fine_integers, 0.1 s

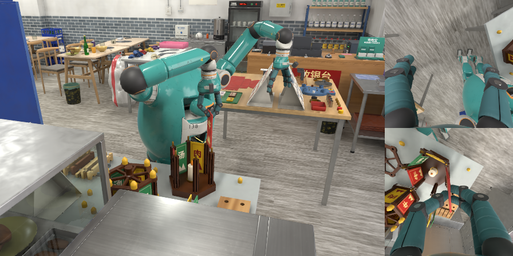R 333 -115 335, 3 4 -100, 50 86 5, 0, tips 0 -7 145, 12 8 146, -12 8 146. L 340 328 370, 0 0 -100, 0 -100 0, 126, tips 0 75 145, 12 -74 147, -12 -74 147. Base. Camera 1156 -902 756, -70 59 -39, 64 76 0
33283,-11514,33478,8124,30163,786,0,0,-658,14454,1152,765,14625,-1151,784,14577,33999,32789,36987,-31396,-1,26,12610,0,7514,14545,1151,-7406,14654,-1151,-7406,14654,0,0,0

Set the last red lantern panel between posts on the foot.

33270,-11467,33276,8133,30169,787,0,0,2251,12452,1151,-1805,13157,-1152,-1701,13091,34031,32809,36997,-31398,-3,33,12610,0,7514,14545,1152,-7406,14654,-1151,-7406,14654,5,1,0
